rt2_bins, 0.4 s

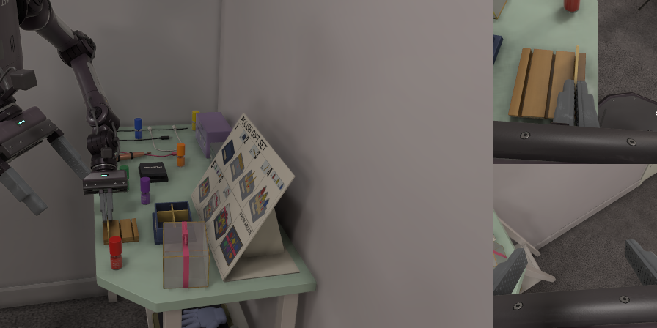R 407 -401 368, 67 -13 -73, -19 -98 0, 110. L 324 54 40, 23 -69 -68, -95 -32 0, 2. Base. Camera 701 -1079 741, -2 91 -42, 100 5 6

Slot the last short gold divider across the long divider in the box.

0 128 128 128 128 128 128 0 128 128 140 128 128 129 255 128 128 128
